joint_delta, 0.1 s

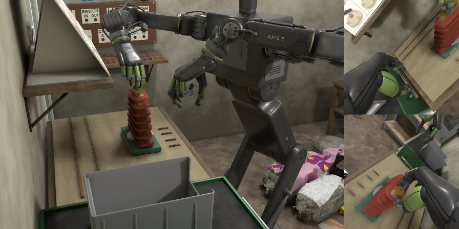R joints 100 44 -91 100 117 -63 -33, 459 -93 219, 1 0 -100, 10 100 0, 30, tips 15 24 124, 24 70 125, 6 67 124, -10 40 66, -22 39 60. L joints 113 63 -98 111 96 -62 15, 477 215 253, -1 0 -100, -82 58 1, 35, tips 15 -22 125, 24 -72 125, 6 -72 125, -10 -40 66, -21 -39 60. Torso joints 465. Base. Camera 1092 956 630, -55 -73 -40, -80 61 -1

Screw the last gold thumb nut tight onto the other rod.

R495490504489512480471501t500500500i500499501m501504501l500500500 L501502500502500499501499t500500500i500501500m500500500r500500499l499500499 B500500500
